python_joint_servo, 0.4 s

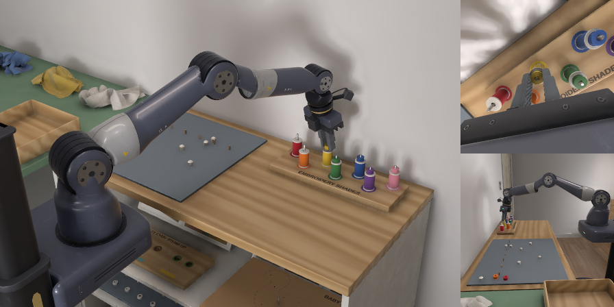R joints 19 77 25 0 64 0, 745 -243 90, 23 -9 -97, -33 -95 1, 20. Torso joints 534. Base. Camera -700 -991 1009, 69 52 -51, 59 -80 -3
arm.servo_j([0.340, 1.337, 0.433, -0.005, 1.121, -0.008])
arm.gripper.move(0.020)
torso.move(0.534)
base.move(0.000, 0.000, 0.000)

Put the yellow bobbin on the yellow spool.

arm.servo_j([0.340, 1.343, 0.434, -0.005, 1.115, -0.008])
arm.gripper.move(0.015)
